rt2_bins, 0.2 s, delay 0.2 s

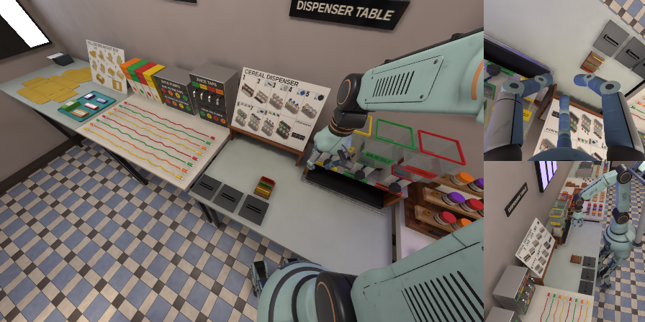R 338 -75 278, -1 -2 -100, 54 84 -2, 38, tips 0 -29 146, 22 13 147, -22 13 146. Base. Camera 45 205 721, 58 -4 -81, -7 -100 0

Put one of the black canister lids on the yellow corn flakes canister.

0 137 172 111 128 128 128 216 128 132 126 121 124 125 135 124 125 128 128 128
